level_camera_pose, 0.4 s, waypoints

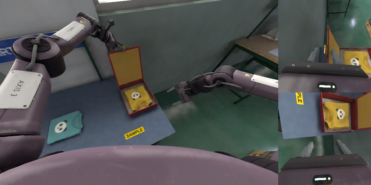R 215 513 325, -42 88 21, -36 -37 85, 80. L -125 361 662, 61 69 38, 38 16 -91, 44. Base. Head 0 54. Camera 695, 0 82 58, 100 0 0
R554628331458588521464463585080 L469590416561569538538516409044 B500500500 E500500

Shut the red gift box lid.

L470593414561570537538515409044
